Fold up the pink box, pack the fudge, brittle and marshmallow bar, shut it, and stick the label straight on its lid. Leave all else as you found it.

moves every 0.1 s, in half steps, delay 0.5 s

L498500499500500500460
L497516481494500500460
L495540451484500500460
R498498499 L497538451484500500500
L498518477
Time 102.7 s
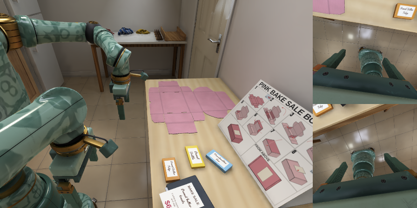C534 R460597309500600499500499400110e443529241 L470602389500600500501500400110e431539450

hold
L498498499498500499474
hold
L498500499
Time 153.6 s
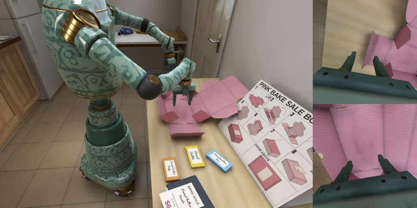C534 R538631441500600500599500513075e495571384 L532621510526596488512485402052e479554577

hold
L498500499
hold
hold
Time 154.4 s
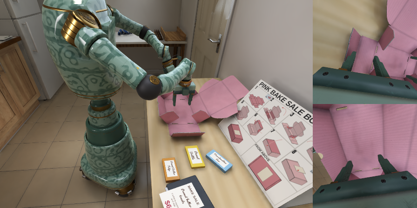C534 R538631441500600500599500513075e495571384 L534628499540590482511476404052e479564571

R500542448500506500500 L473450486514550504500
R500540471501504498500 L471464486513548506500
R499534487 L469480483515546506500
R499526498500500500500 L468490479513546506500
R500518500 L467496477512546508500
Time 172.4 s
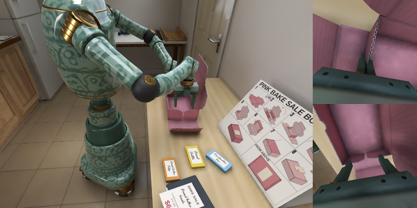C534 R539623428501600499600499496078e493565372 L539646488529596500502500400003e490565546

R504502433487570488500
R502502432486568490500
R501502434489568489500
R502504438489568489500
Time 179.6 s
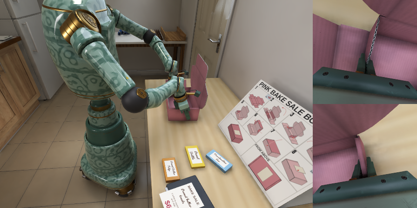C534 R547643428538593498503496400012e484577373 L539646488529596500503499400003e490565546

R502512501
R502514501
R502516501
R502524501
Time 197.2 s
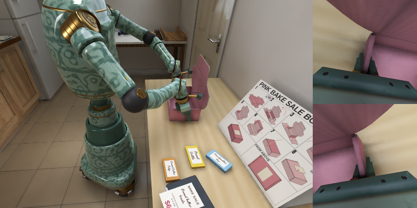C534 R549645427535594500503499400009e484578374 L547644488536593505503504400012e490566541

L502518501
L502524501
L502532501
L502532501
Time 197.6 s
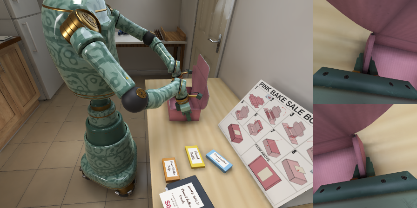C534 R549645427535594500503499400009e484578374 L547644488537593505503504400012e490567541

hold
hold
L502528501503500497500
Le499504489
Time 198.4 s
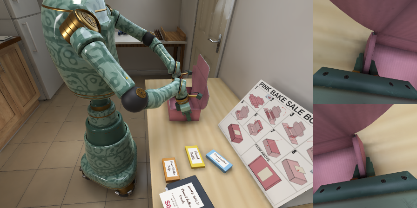C534 R549645427535594500503499400009e484578374 L547646488536593505503504400012e489567540

L502446501501500498500
L504398499495500496500
L503390505494500498500
L505408512492502500500
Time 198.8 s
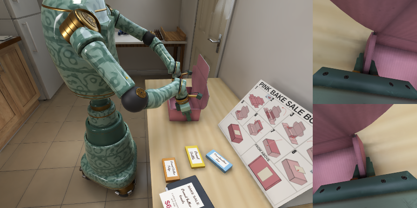C534 R549645427535594500503499400009e484578374 L547646488536593505503504400020e490566540

L510434532483504508500
L514454556472508517472
L519462576463510523500
L525464583461510522500
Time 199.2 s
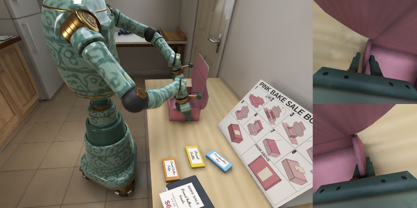C534 R549645427535594500503499400009e484578374 L547626489537593502503501400028e492559548

L540470565469508516500
L558480539480506511500
L572490511
L576496494498500501500
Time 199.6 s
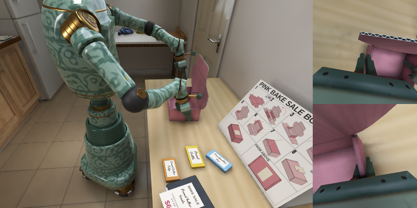C534 R549645427535594500503499400009e484578374 L550617501527595483499482402000e488554564

L553498473492500498500
L520500456486502498500
L490502460486502498500
L466504472484502498500e481514538
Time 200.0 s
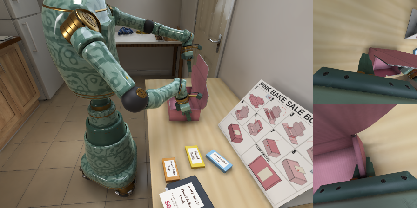C534 R549645427535594500503499400009e484578374 L562612511517593466497466406000e489552563

L440502484482504499500
L421502485482504499500
L419502476488502491500
L428498462498500483500
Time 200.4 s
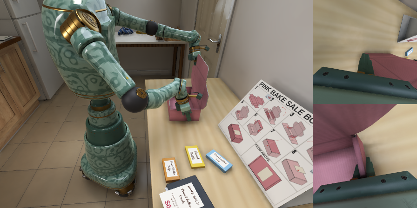C534 R549645427535594500503499400009e484578374 L567612504516589458496458409000e492554554

L450492449513498476500
L475486446526494474500
L491482448535488478500
L504482454541484486500
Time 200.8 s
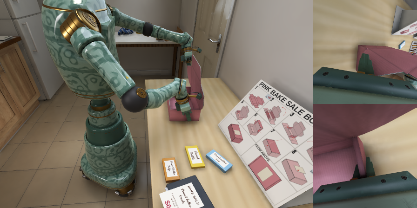C534 R549645427535594500504499400009e484578373 L552612500520583448492448415000e483558570

L515484459543482493500
L521486460544480499500
L535490456535484501500
L551494450523490500500
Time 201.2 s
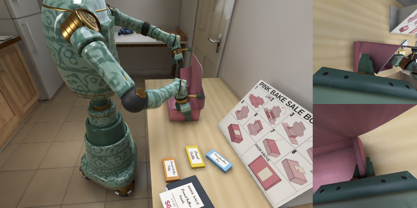C534 R549645427535594502505500400009e484577373 L545609489537586464489466407000e484556568

R499518498 L566496456
L571498468
L548498482
hold
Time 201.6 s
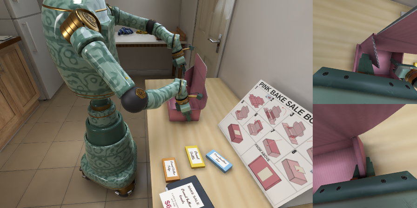C534 R549645427535594502504501400009e483577373 L550607480542591496501495400000e495550547

hold
hold
L484468500501500502500
L463438500500502506500
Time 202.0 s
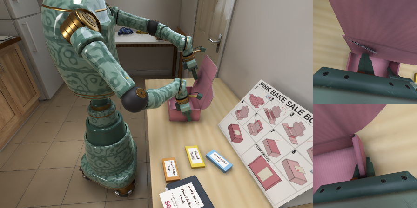C534 R549645427535594500502499400009e484578374 L562606473542591501503500400000e498548531

L448434507499508510500
L438444514501518513500
L429462526500534515500
R496516499498498499519 L420478536500548516500
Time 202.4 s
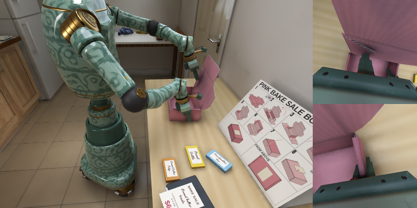C534 R549645427535594500502499400009e484578374 L560604472541591501503500400000e498547532

R499508498494500498500 L420490542499554518500
R501490496493500496500 L427500547497556518500
R502442499498500493500 L445514549497560510500
R502396499504500495500 L461524552498566501500
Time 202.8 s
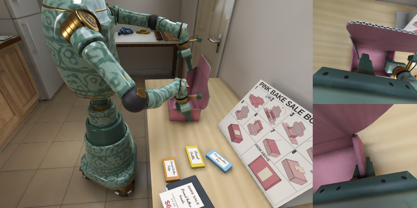C534 R549645427535594499503498400009e484578374 L544591477532594493483499401000e498541544

R497392495506500500500 L475536553497570497500
R492412490505496504500 L487546555493570494500
R480444474499478512500 L495552557494570492500
R465470459492458521540 L497554557494570492500
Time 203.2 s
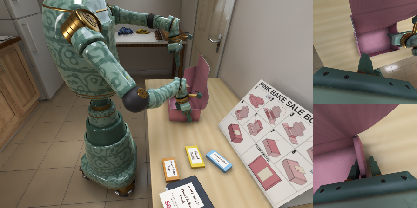C534 R549640426537593497503495400028e484576373 L531591485520596482448495415000e492545562

R456484449489450526540 L497554557494570492500
R454488442488448528540 L498548553494564490500
R453492435490448528515 L497530532495540495500
R455492430491448526500 L497510510499514498500
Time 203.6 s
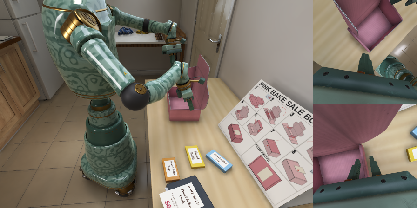C534 R546621422532595502514497401028e485568365 L528602499510594468408496460000e481555574

R458494420490448522500
R463496409491446518500
R466500395495444511500
R471504384499444504500
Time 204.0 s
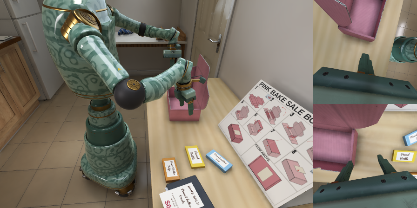C534 R537619411514599503547496412079e481561356 L527611508501593462400499496000e474561579

R475506377499444502500
R478506374499444502500
R481508372500444500500
R480508374500444500500
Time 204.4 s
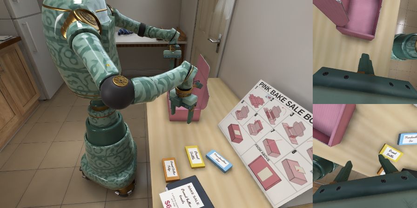C534 R529618391501600500579499439079e473554346 L527611508501593463400500497000e474561579

R479512387498444499500
R482518406498450499500
R486532444500466500500
R489546480500484500500
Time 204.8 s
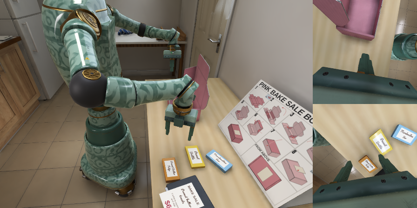C534 R524619363500600500597500477079e460545337 L527611508501593463400500497000e474561579

R489564516498494499500
R492572537
R497546528
R497514510
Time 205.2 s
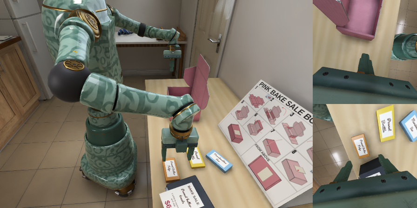C534 R520624343500600500599500512079e455541335 L527611508501593463400500497000e474561579

hold
hold
R500500500
hold
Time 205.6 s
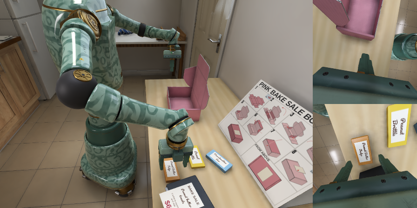C534 R519637347500600499599501515079e457548337 L527611508501593463400500497000e474561579

hold
L498498501
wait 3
R495516511502502499500
R490530522
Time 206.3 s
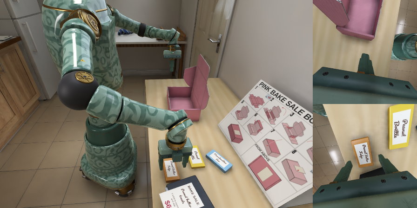C534 R519637347500600499599500515079e457548337 L527611508501593463400500497000e474561579

R491530516
R498524506500502500500
R500524500
R498522499
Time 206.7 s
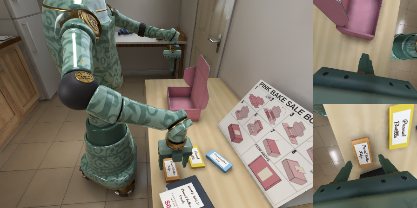C534 R519638348500600500599500515079e457548337 L527611508501593463400500497000e474561579

R498520499
R500516500
hold
R498508499500500500466
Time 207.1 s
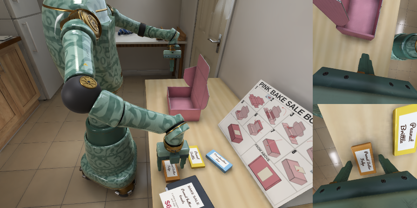C534 R518645350500600500599500513079e457552339 L527611508501593463400500497000e474561579

hold
R501500498500500500500
R501500498500500500507
hold
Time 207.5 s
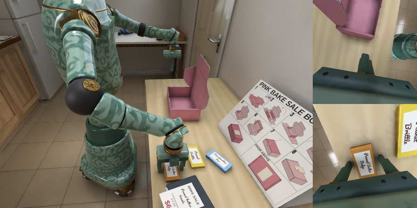C534 R518647350500600500599500513079e458554339 L527611508501593463400500497000e474561579

hold
hold
hold
hold
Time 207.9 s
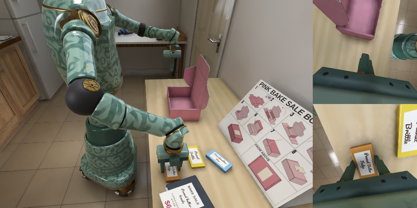C534 R518647350499600500599501513061e458554339 L527611508501593463400500497000e474561579

R500498500500500500484
hold
R500498500
hold
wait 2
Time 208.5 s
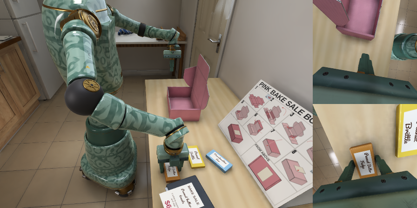C534 R518647350500600500599500513054e458553339 L527611508501593463400500497000e474561579

hold
hold
R496496501
R496494501
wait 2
R500450500
R501404504500502500500
R504404524500510500500
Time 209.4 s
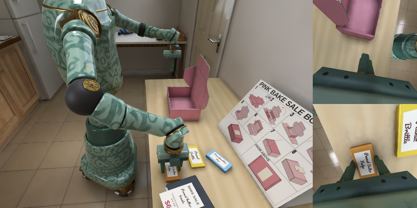C534 R517647350500600500599500513054e458553339 L527611508501593463400500497000e474561579

R511428551500522500500
R520450580500538500500
R526464602502552501500
R527470613502556501500
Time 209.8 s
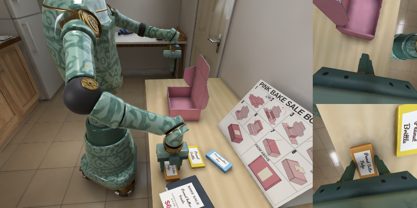C534 R518639350500600499599500513054e456547337 L527611508501593463400500497000e474561579

R528472618500556500500
R528476618500558500500
R524480616502558501500
R523482620502556501500
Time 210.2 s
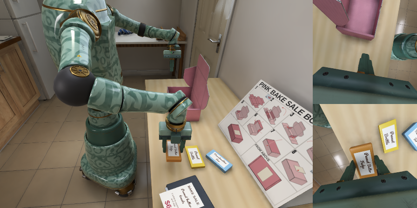C534 R520625364500600499600500490054e459547338 L527611508501593463400500497000e474561579

R521486622500552500500
R518490623500550500500
R516494625502548499500
R513498626502546499500
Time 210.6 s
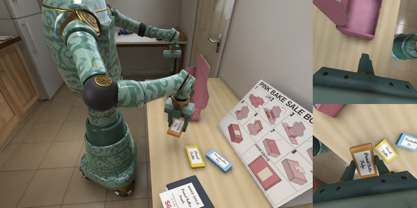C534 R527619393500600500583500444054e472556347 L527611508501593463400500497000e474561579

R513500626502546501500
R513500626500546500500
R513502626501546498500
R511502625502546499500
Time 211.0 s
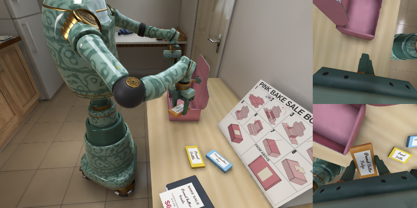C534 R531617417500600500559500420054e488562363 L527611508501593463400500497000e474561579

R510500617502542501500
R506500570502526499500
R502498523
Re496508501
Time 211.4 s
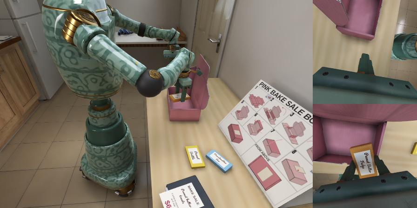C534 R535618445500600499528499404054e500563386 L527611508501593463400500497000e474561579

hold
hold
R498500499
hold
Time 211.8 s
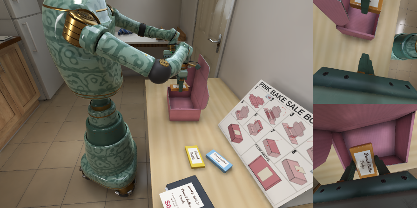C534 R537618465501600500503500400054e504563400 L527611508501593463400500497000e474561579

R502524499499502502500
R509566498
R515592500498502501500
R515592500
